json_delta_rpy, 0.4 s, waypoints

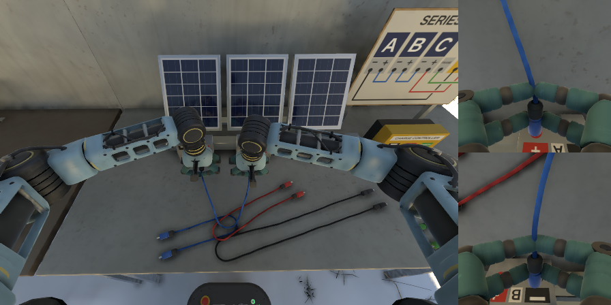R 471 -63 943, 20 -2 -98, -1 100 -2, 0, tips 19 -4 105, 19 5 106, -19 12 107, -19 -12 107. L 467 87 945, 7 -3 -100, -1 100 -3, 0, tips 18 7 107, 19 -8 107, -19 -11 107, -19 13 107. Base. Head 0 51. Camera 132 0 1459, 63 0 -78, 0 -100 0

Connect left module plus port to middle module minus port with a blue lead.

{"right": {"position": {"x": 28.0, "y": 2.0, "z": -38.0}, "rotation": {"roll": 1.5, "pitch": 2.6, "yaw": 0.0}, "thumb": {"thumb_x": 0.0, "thumb_y": 13.3, "thumb_z": -14.7}, "index": {"index_x": 0.0, "index_y": -20.4, "index_z": -24.8}, "middle": {"middle_x": 0.0, "middle_y": -24.0, "middle_z": -26.3}, "ring": {"ring_x": 0.0, "ring_y": 23.0, "ring_z": -26.5}}, "left": {"position": {"x": 28.0, "y": 2.0, "z": -36.0}, "rotation": {"roll": 1.5, "pitch": 3.6, "yaw": 0.0}, "thumb": {"thumb_x": 0.1, "thumb_y": -16.9, "thumb_z": -17.3}, "index": {"index_x": 0.0, "index_y": 22.9, "index_z": -25.9}, "middle": {"middle_x": 0.0, "middle_y": 22.9, "middle_z": -25.5}, "ring": {"ring_x": 0.0, "ring_y": -23.7, "ring_z": -26.8}}, "base": {"forward": -0.1, "left": 0.1, "turn_left": 0.0}, "head": {"pan": -0.3, "tilt": 0.0}}
